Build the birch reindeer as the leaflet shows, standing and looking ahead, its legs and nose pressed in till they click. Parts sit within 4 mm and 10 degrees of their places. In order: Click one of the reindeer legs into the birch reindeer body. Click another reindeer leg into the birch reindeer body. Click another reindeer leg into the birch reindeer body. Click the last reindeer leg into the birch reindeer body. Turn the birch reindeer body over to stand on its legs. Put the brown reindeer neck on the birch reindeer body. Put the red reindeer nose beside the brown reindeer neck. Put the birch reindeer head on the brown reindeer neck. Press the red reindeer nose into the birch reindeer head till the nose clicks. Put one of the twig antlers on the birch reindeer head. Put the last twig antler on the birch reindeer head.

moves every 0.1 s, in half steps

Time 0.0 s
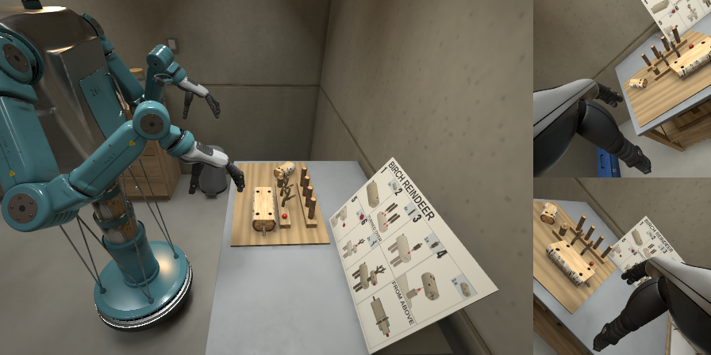C536 R470606379500600500599500517096t515488623i524605624m506606625e389594349 L441600481500600500401500483096t515512623i523394624m506394625e378604508

hold
hold
Li501500500
Li502500500m501500500
Li502500500m502500500
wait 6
Ri501500500
Ri502500500m501500500
Rm502500500
Rm502500500
hold
Ri501500500
hold
hold
B503499497
B512495487
B524489475
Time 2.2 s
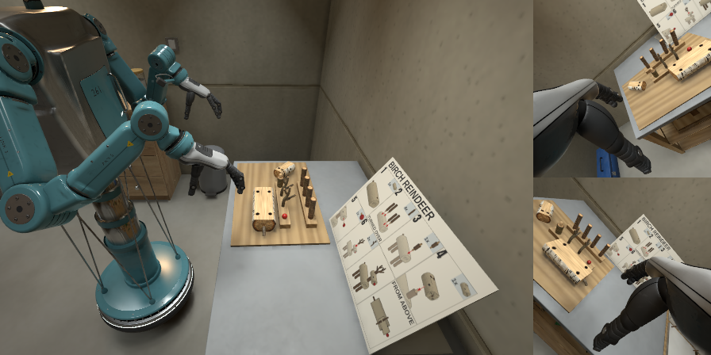C536 R471605376500600500599500514096t515488623i524605624m506606625e390594347 L444599478500600500401500486096t515512623i523394624m506394625e381604507

B536483464
B545478455
B551475448
B555473443
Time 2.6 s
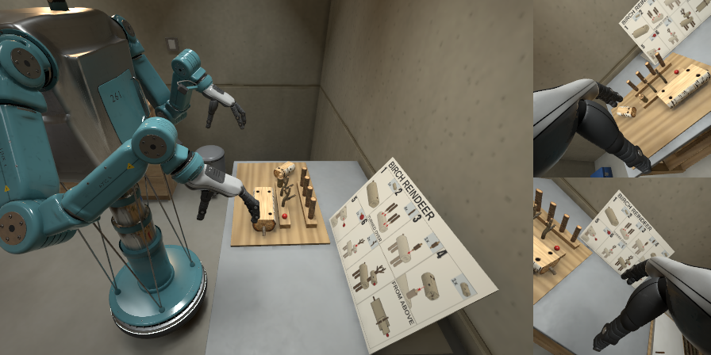C536 R481606351500600500600500500096t515488623i524605624m506606625e396594336 L469600456500600500400500500096t515512623i523394624m506394625e408604495

B556473442
B554474444
B549476449
B542479456
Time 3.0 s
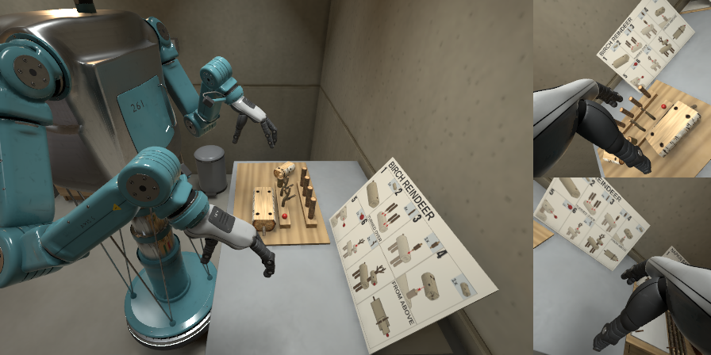C536 R488606321500600500599500483096t515488623i524605624m506606625e401594320 L494600427500600500401500517096t515512623i523394624m506394625e440604475

B533484465
B522490476
B511495489
hold
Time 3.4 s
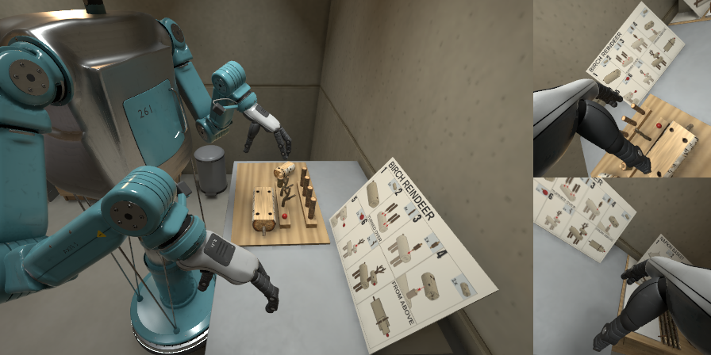C536 R489606310500600500597500477096t515488623i524605624m506606625e402594313 L501600415500600500403500523096t515512623i523394624m506394625e453604464

hold
hold
hold
hold
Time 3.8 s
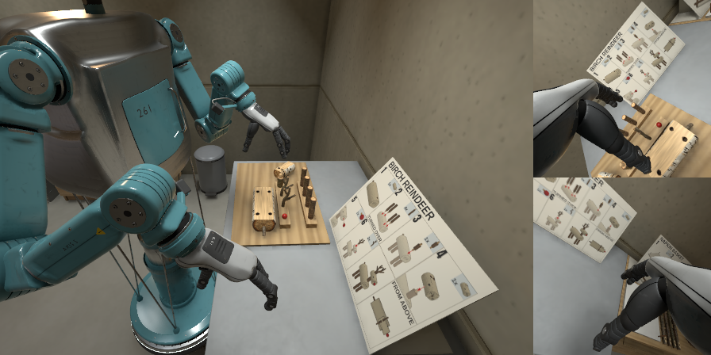C536 R488606311500600500597500477096t515488623i524605624m506606625e402594313 L501600415500600500403500523096t515512623i523394624m506394625e453604465

hold
hold
L523514506t500497501i500507501m500504500
L547528512499502498500t500491501i500512501m500509500
L566542519499504498500t500489501i501514500m500512500e526496555
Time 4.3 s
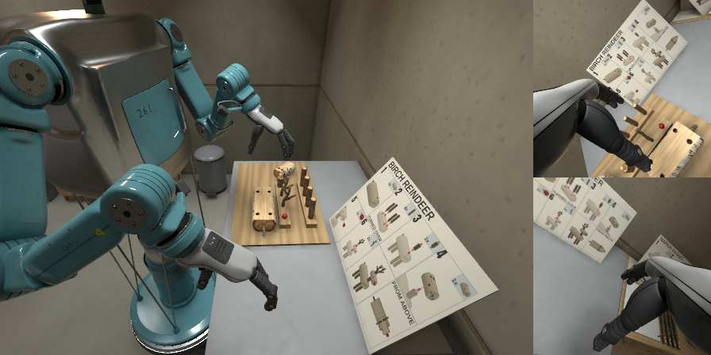C536 R488606310500600500597500477096t515488623i524605624m506606625e402594313 L505603416500600500403500523093t515508624i523402625m506398625e453604467

L577550522499504496500t500489500i501511500m500512500e545486579
L582556524499504496500t500489500i500511500m500512500e549478584
L582558524498504499500t500488500i500506500m500512500e533480563
L579558523498506499500t500494500i500505500m500505500
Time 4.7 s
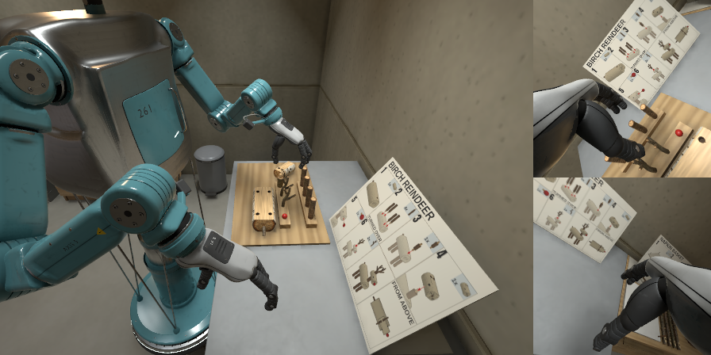C536 R488606311500600500597500477096t515488623i524605624m506606625e402594313 L522614421502600500403501526063t515493624i524416625m506414625e462600481

L576562520499506496500t500496500i500502500m500504500
L572564519499504496500t500497500i500502500
L563566517499504496500t500486499i499507500m500507499
L541560511t500499500i500501500m500501500
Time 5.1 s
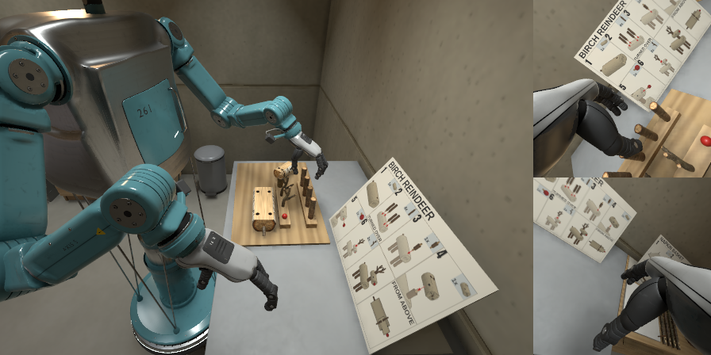C536 R488606310500600500597500477096t515488623i524605624m506606625e402593313 L537627425503600500404503529051t515486624i524420625m506419625e464599484

L521548507499502496500t500502500i500498500
L507528502
hold
hold
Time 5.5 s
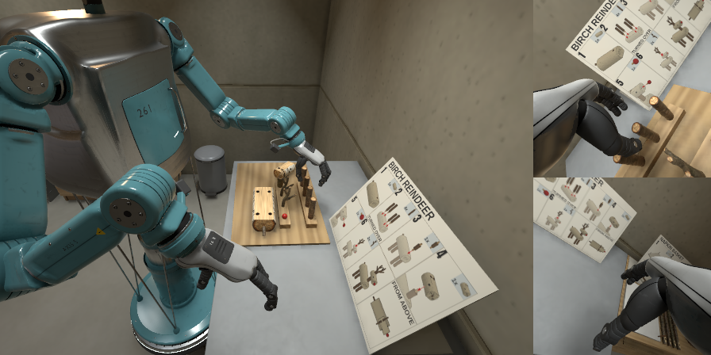C536 R488606311500600500597500477096t515488623i524605624m506606625e402593313 L539634426504600499405504530054t515488624i524418625m506419625e463599485

hold
L501526498t500494500i500506500m500506500
L503550497t500488500i500511500m500511500
L501554498t500488500i500512500m500512500
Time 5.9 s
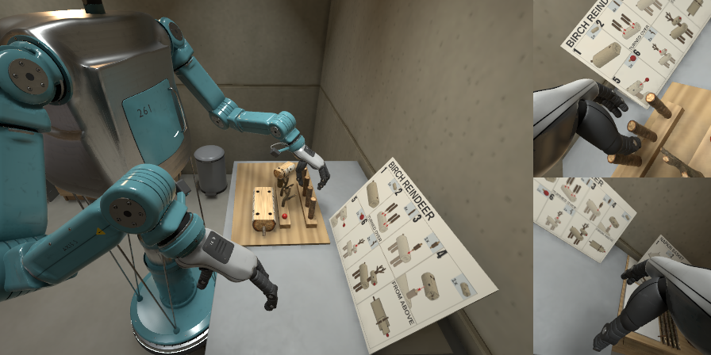C536 R488606311500600500597500477096t515488623i524605624m506606625e402593313 L540639426504600499405504530043t515482624i524424625m506424625e462600484

L499542498t500489500i500512500m500512500
L498524501t500490500i500512500m500512500
Lt500490500i500506500m500505500
Lt500496500i500505500m500505500
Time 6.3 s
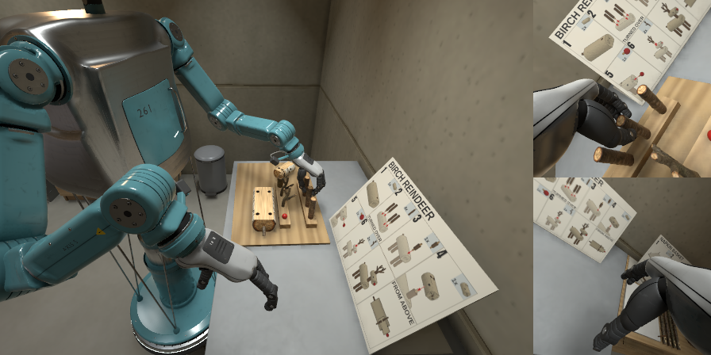C536 R488606311500600500597500477096t515488623i524605624m506606625e402593313 L540644426504600499405504530016t515469625i524438626m506438626e461601484

hold
Lt500496499i499504499m500503499
Lt501490497i499505498m500504498
Lt501485495i499506498m500506497
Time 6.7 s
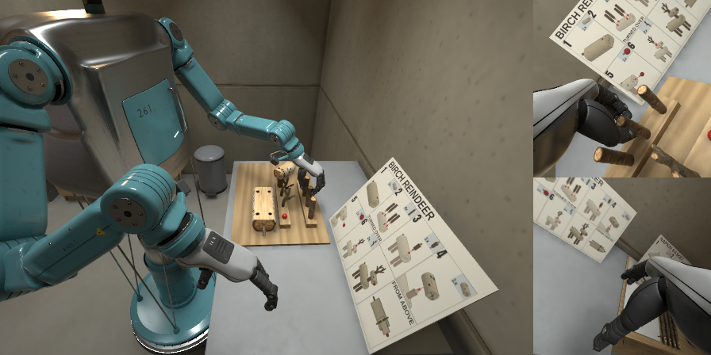C536 R488606311500600500597500477096t515488623i524605624m506606625e402593313 L540644426504600499405504530013t515468625i524440625m506440625e461601484

hold
Lt501486496i499508498m500507497
hold
hold
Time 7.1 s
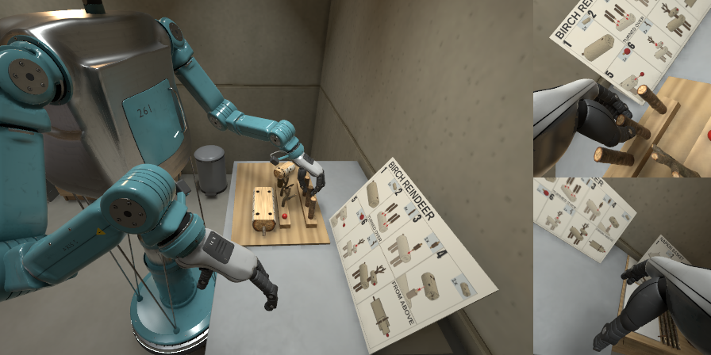C536 R488606311500600500597500477096t515488623i524605624m506606625e402593313 L540644426504600499405505530012t515467624i524440626m506440625e461601484

L500486500
L500472500t501488496i499506498
L500460500t501489497m500506498
L498454499t501490497i499505498
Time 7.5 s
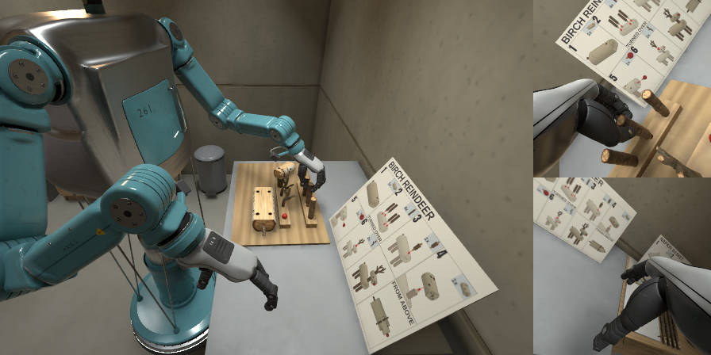C536 R488606311500600500597500477096t515488623i524605624m506606625e402593313 L540639426505600499405505530012t515467624i524441626m507440625e462600484

L493438498m499505498
L486424494t501491497m499505498
L471416487
L454418478t501489497e509494495
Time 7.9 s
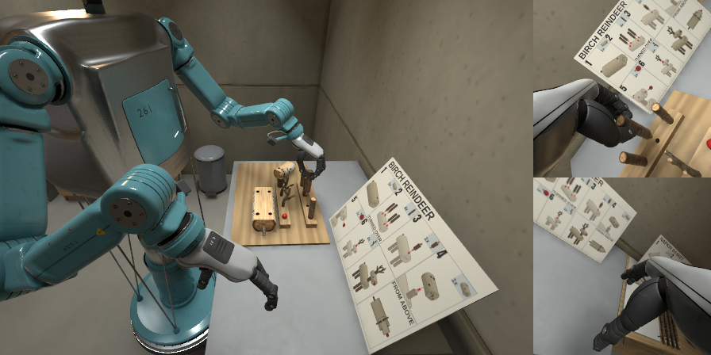C536 R488606311500600500597500477096t515488623i524605624m506606625e402593313 L536624424505600499405505530012t515468624i524441625m506440625e464599484

L434432471t502486496i498506498m500507497
L419450465
L409472459499500502500t502486496i498507498e493506491
L406490456e493506496
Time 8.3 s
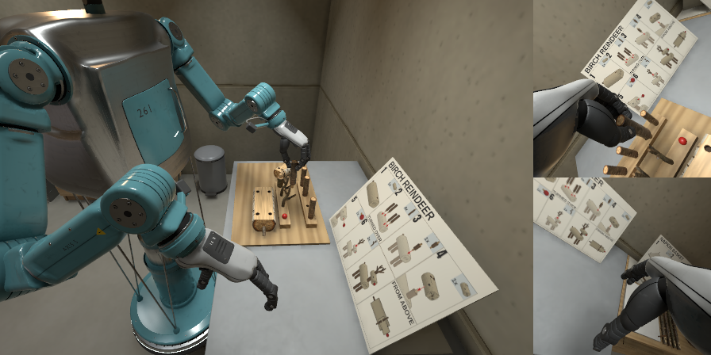C536 R488606310500600500597500477096t515488623i524605624m506606625e402594313 L521613417505600498405505530012t516467624i524440625m506440625e463600482

L407506458e493504498
L405520459e483512490
L414534462e469518488
L426544467t501488496i499507498
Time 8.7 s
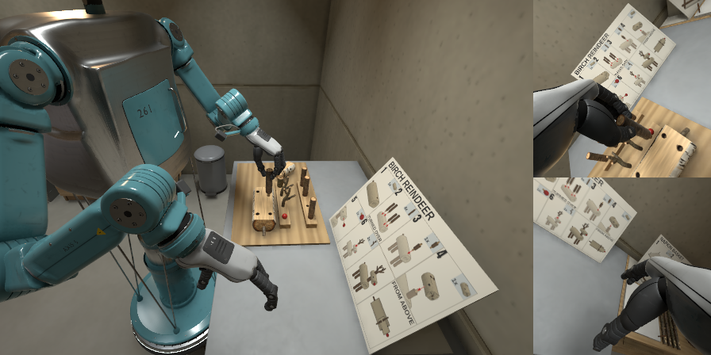C536 R488606311500600500597500477096t515488623i524605624m506606625e402594313 L502617409504600498405505530012t516467624i523440626m506440625e459602481

L450548479
L474546489m500506498
L490528495t501488497i499506498
L498510499
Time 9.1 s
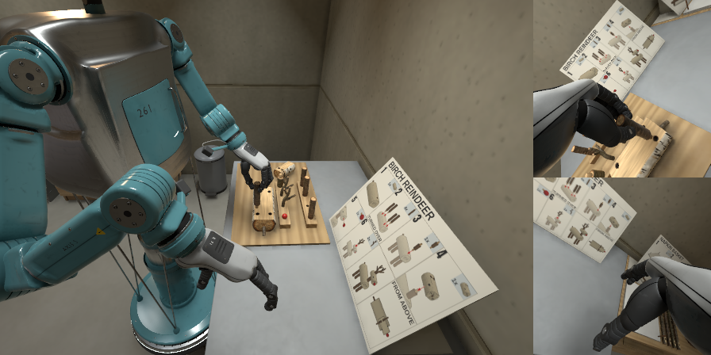C536 R488606311500600500597500477096t515488623i524605624m506606625e402593313 L494625406504600498405504530012t516467624i524440626m506440626e453605480

hold
Lt500490497i499505498
Lt500491498m500504498
L502508499t500493498i499503499
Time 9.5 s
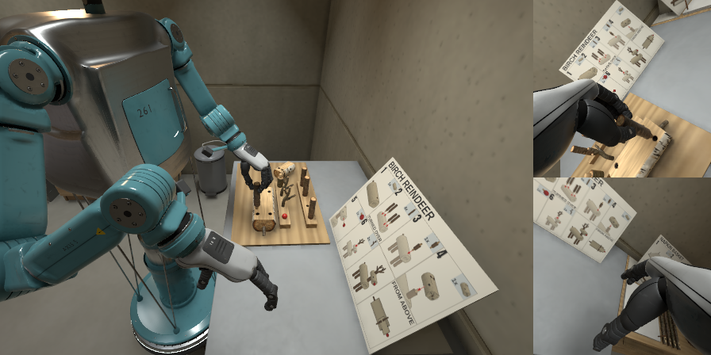C536 R488606311500600500597500477096t515488623i524605624m506606625e402593313 L494625406504600498405504530012t515468625i524441625m506440626e453605480

L502522499
L502530499502500499500
L502526499t501492498
L502520499t501490497i499504499
